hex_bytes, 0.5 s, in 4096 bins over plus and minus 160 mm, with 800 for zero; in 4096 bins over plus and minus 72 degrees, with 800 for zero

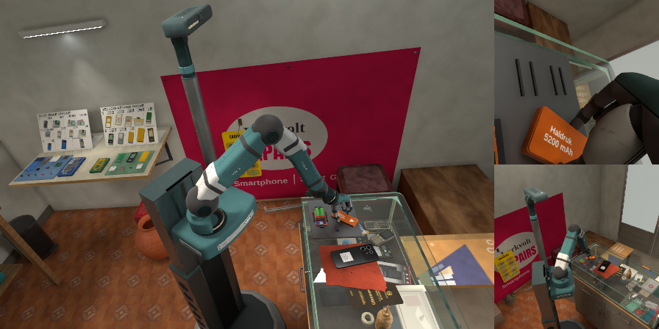R 285 1017 896, 16 96 -22, 83 -1 55, 32, tips 15 10 124, 15 70 126, 7 44 68. Base. Camera 2043, -8 61 79, 99 13 0

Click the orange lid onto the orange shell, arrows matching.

76881F82B8479DBAC3D46800800800800800800800800800800800800
